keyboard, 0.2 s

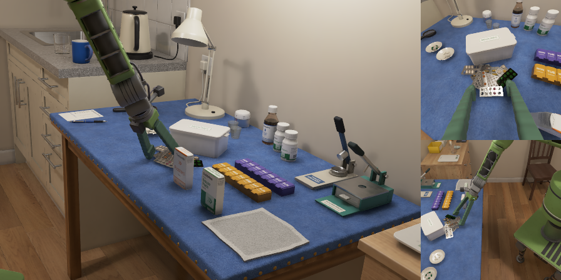R -104 568 1409, 28 79 55, 89 0 -46, 96. Camera 596, 2 34 94, 100 -6 0

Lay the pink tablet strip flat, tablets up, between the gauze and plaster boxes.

> d2 f5 w3
